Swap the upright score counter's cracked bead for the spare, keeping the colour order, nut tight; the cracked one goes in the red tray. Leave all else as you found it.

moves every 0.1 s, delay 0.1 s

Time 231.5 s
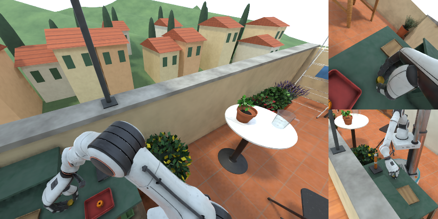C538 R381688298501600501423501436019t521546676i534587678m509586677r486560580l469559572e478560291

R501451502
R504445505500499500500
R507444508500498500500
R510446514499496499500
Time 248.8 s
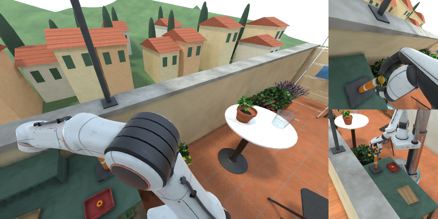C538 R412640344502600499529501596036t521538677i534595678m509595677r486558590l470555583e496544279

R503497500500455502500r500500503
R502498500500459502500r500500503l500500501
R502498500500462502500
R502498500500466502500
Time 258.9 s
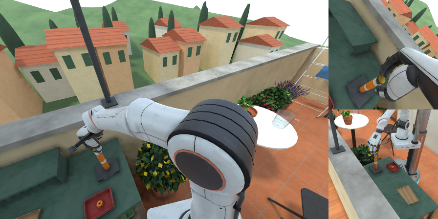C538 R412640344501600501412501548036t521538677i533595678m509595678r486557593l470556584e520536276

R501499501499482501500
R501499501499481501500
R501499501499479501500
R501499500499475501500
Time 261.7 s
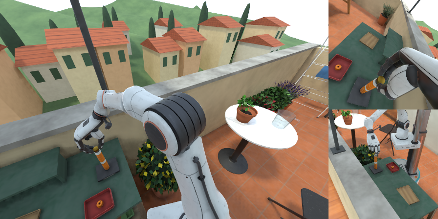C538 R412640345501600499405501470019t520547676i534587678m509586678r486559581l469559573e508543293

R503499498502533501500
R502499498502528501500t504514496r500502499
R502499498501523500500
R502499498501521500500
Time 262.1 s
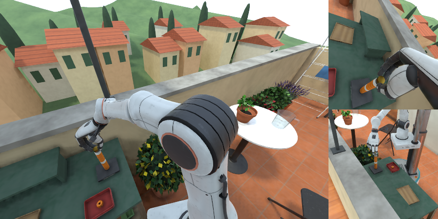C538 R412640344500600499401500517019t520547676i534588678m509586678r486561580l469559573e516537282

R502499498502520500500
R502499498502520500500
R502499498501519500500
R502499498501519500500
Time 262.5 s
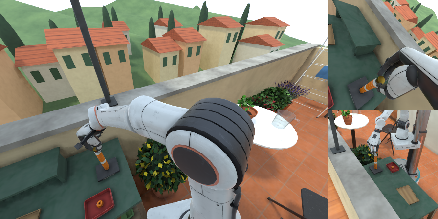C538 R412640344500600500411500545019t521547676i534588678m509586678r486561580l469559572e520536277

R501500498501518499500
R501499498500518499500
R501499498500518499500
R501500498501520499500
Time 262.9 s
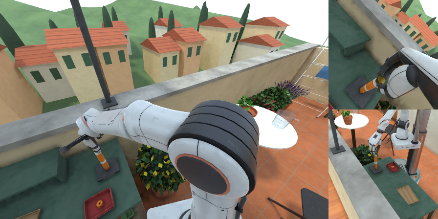C538 R412640344500600499427500568019t521547676i534588678m509586678r486561580l469559572e520535275

R501500498501523499500
R501500498501524499500
R501500499501524499500
R501500499501531499500
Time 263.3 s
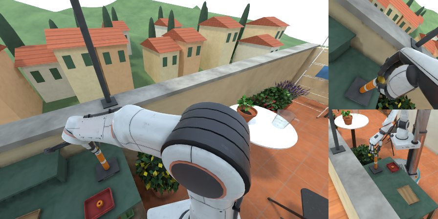C538 R412640344500600500453500589019t521547676i534588678m509586678r486561580l469559572e518536274

R501500499500540499500
R500500499500546499500
R500500499500548498500
R500500499500548498500
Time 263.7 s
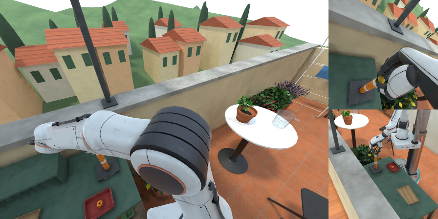C538 R412640344498600500512501599019t522547676i534588678m509586678r486561580l469559572e507539276

R500500500500548498500
R500499500500547498500
R500500500499547498500
R501500501499545499500
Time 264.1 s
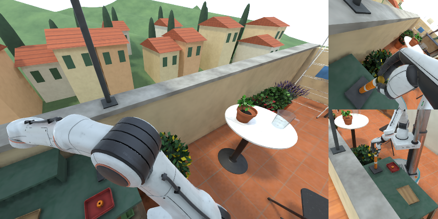C538 R411639344499600501574500567019t522547676i534588678m509586678r486561580l469559572e488550282

R501500501499543499500
R501499501499541499500
R501500501499530500500
R501500500499514500500
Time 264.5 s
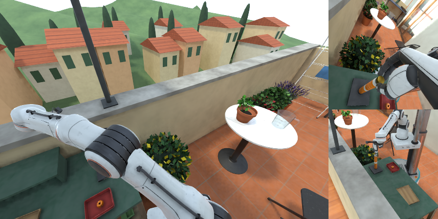C538 R411640344500600500599500511018t521547676i534588678m509586677r486561580l469559572e474565292

hold
R502500500500500500500t503512497m499495499
Rt504513497i499492498
Rt504514496m500494498
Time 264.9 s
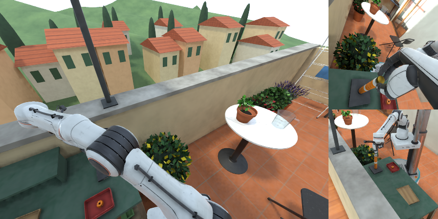C538 R411640344500600500600500504019t521546676i534588678m509585678r486561580l469559572e472569294

Rm500495498
R501499500500499500500t501507498i499497499m500498499
R502499500500498500500t499500500i499500500m499500500
R502500500500498500500t500499500i500501500m500501500
Rt500499500i500502500m500502500
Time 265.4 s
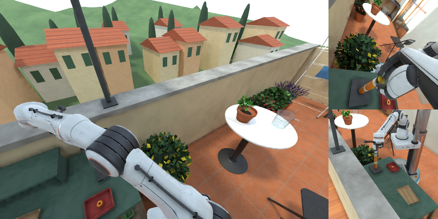C538 R411640344500600500600500506020t521545677i534588678m508585678r486561580l469559572e472568294

Rt500498500i500503500m500503500
R501499499t500497500i500504500m500504500
R502499499500489500500t500493500i500506500m500508500r500500504l500500504
R502499499500473501500t500495500i500504500r500497508l500499505
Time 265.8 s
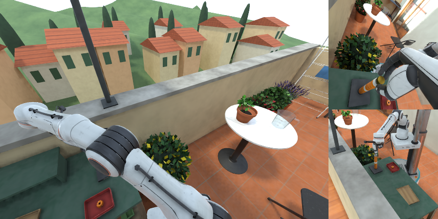C538 R411640344500600500600500509027t521542677i534592678m508589678r486561580l469559573e472568294

R502498498500462501500r500498505l501497508
R502497498500457501500m501501500r500496506l501498505
R502497498500454501500r500497505
R502497498501454501500l500500502
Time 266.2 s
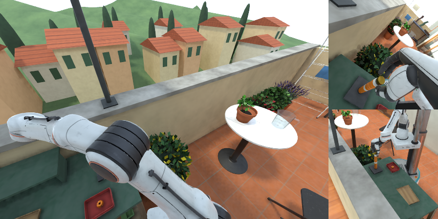C538 R412640344501600499579500562036t521538677i534595678m509595678r486557588l469556581e481556286

R502497498501453501500r500500503l500500502
R502498499501453501500r500501502l501500502
R502498499500453502500r500501502l501500502
R502498499500454502500
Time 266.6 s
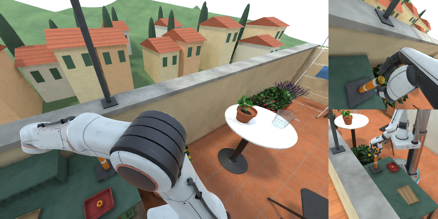C538 R412640344502600499519500598036t521538677i534595678m509595678r486557592l469557583e499543278

R503497500500457502500l500499501
R502498499500461502500
R502498500500464502500
R502498501500472502500
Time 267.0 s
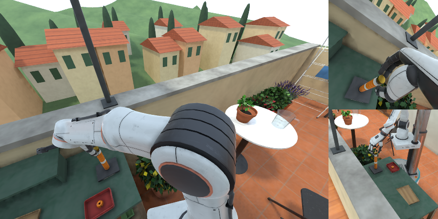C538 R412640344502600500458501591036t521538677i534595678m509595678r486557593l469556584e514537275

R502497501500478502500
R501497501500481502500
R502498501499482502500
R502499501499482502500
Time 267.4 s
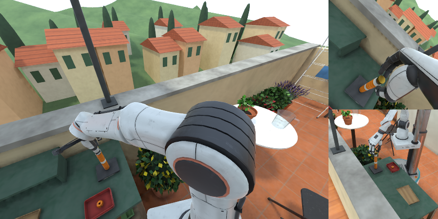C538 R412640344501600501430501571036t521538677i534595678m509595678r486557593l469556584e519536275

R502498501500482501500
R501498501500482501500
R501499501499482501500
R501499501499482501500
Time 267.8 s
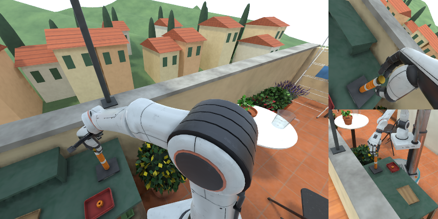C538 R412640344501600501413501549036t521538677i534595678m509595678r486557593l469556584e520536276

R501498501499482501500
R501498500499482501500
R501499501499480501500
R501499500499476501500
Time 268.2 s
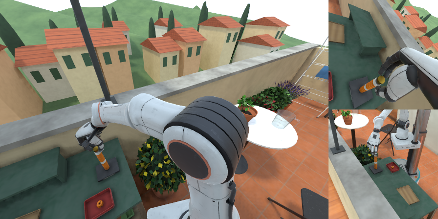C538 R412640344501600501403501523036t521538677i534595678m509595678r486557593l469556584e519536279

R500498501499472501500
R500499501499471501500
R500499501498467501500
R501499501498460500500
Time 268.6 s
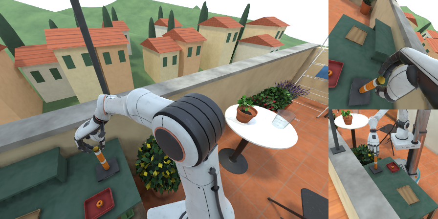C538 R412640344500600501402500481036t521538677i534595678m509595678r486557593l469556584e514539286

R500499501499455500500
R500500500499453500500
R500500500498454499500t501502500i500498500m500498500
R500500500498456498500t501508500i500493500m500492500
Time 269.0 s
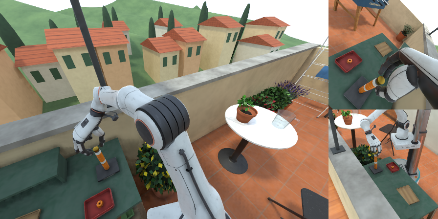C538 R412640345499600502435501424036t521538677i534595678m509595678r486557593l469556584e502548299

R500500500498458498500t500512500i500488500m500489500
R500499499499465499500t500504499i500498499m500498499l501500500
R501500499499481498500t500499500i500500499m499500500
Rt500505498i499497499m499497499r500500499
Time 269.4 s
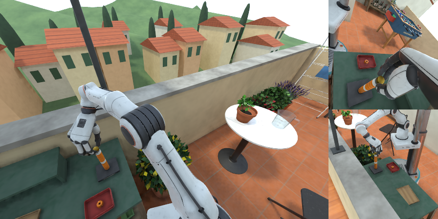C538 R411640345498600501486500401023t521545677i534589678m509588678r486557593l470556584e489561308

R501499499t501511497i499493499m500493498r500500496l500500497
Rt501515496i499491498m500492497l501500496
Rr500500496l501501496
R501499499500507500500r500500496l501501496
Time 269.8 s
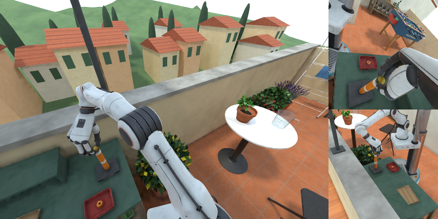C538 R411640345500600500487500401019t521546676i534587678m509586678r486557590l470556581e487564310

R502499499500522500500r500500496
R503498499500536500500r500501496l500501497
R503498499501544501500r500501496l500501497
R503498499501547501500
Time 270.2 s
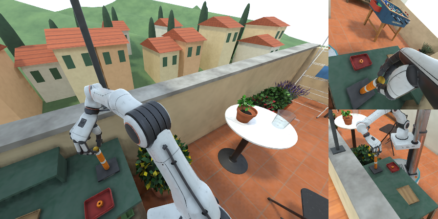C538 R412640344502600499451500413019t521546676i534586677m509586677r486557585l470557577e493557307

R503498499501548501500r499501496l500501497
R503499499501548502500
R503498499502544502500
R503498499502538501500t503514497r500502499l500501499
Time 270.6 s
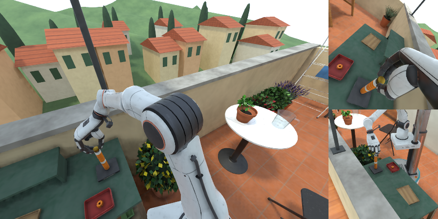C538 R412640344501600498406501466019t521546676i534586677m509586677r486558581l469559573e507543294

R502499499502535501500
R502499499502530501500
R503499498502524500500t502514496r499502499
R502499498502521500500
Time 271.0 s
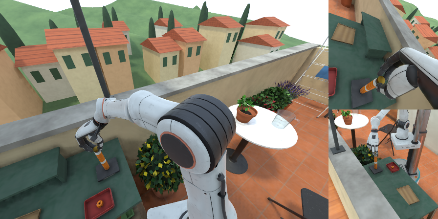C538 R412640344500600499401501515019t522547676i534587678m509586678r486560580l469560573e516538283

R502499499502520500500
R502499499501520500500
R502500499501519500500
R502499499501518499500
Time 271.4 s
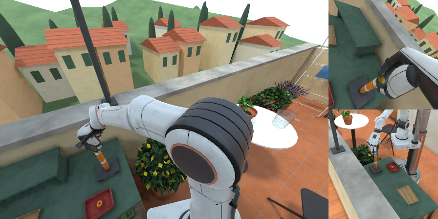C538 R412640344500600499410500544019t522547676i534587678m509587678r485561580l469560573e519536278

R502499498501518499500
R502500499501518499500
R502500499501518499500
R501500498501519499500
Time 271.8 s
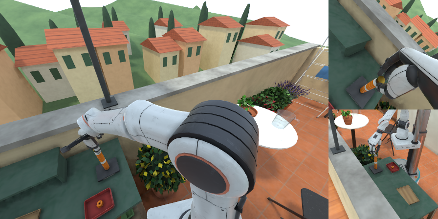C538 R412640344500600499426500567019t522547676i534587678m509587678r485561580l469560573e520535275

R502500498501521499500
R502500499501523499500
R501500499501524499500
R501500499501528499500
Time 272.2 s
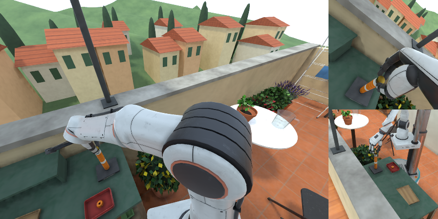C538 R412640344499600499451500587019t522547676i534587678m509587678r485561580l469560573e518536274

R501500499500537498500
R501500499500545498500
R501500499501548498500
R501500500501548498500
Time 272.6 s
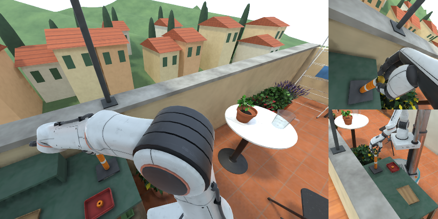C538 R412640344499600500508500600019t522547676i534587678m509587678r485561580l469560573e508539276

R501500500500547498500
R501500500499548498500
R501500500499547498500
R501500500499546499500
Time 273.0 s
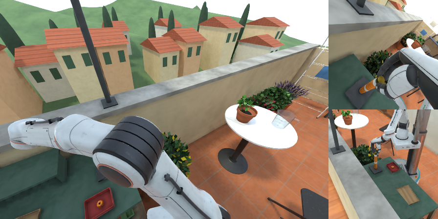C538 R411640344499600501571500570019t522546676i534587678m509586677r485561580l469560573e489549282

R501500500499544499500
R501500500499541499500
R501500500499534499500
R501500500498518500500
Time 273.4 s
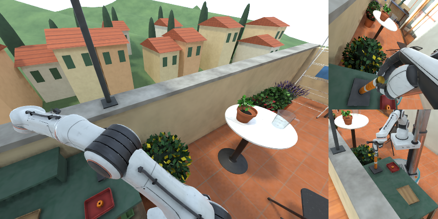C538 R411640344500600501599500514019t522546676i534587678m509586677r485561580l469560573e475564291

hold
hold
R502499499500499500500t501511496i498494498m500495498
R502499499500498500500t500505499i499497500m500498500
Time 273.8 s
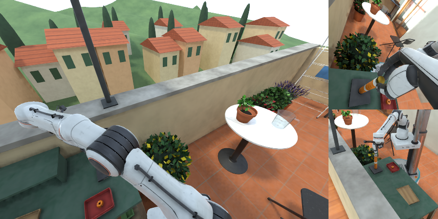C538 R411640344500600500600500505019t522546676i534587678m509586677r485561580l469560573e472569294

R502499499500498500500t500499500i500501500m500501500
hold
Rt500499500i500502500m500502500
R501500499500497500500t500499500i500503500m500503500
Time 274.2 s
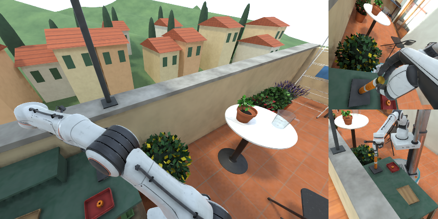C538 R411640344500600500600500507022t521544677i534588678m509587678r485561580l469560573e472568294

R502500499500483500500t500496500i500505500m500505500r500500501l500500501
R502499498500468500500t500493500i500506500m500506500r500500504l500500504
R502497498500460501500t500495500m500505500r500498505l501497507
R502497498500456501500r500497509l502495506
